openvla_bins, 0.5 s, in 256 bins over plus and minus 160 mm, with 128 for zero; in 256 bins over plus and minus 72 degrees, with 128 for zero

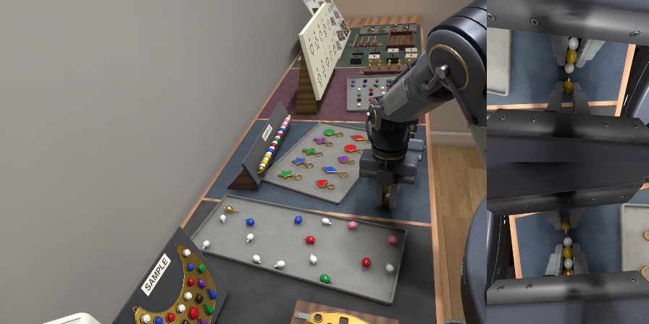R 344 63 909, -16 99 3, -87 -15 46, 15. L 320 88 871, 15 83 54, 88 13 -45, 15. Base. Camera 1440, -14 -84 -53

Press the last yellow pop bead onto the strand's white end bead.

128 128 128 128 128 128 0 129 129 131 128 127 128 1 128 128 128
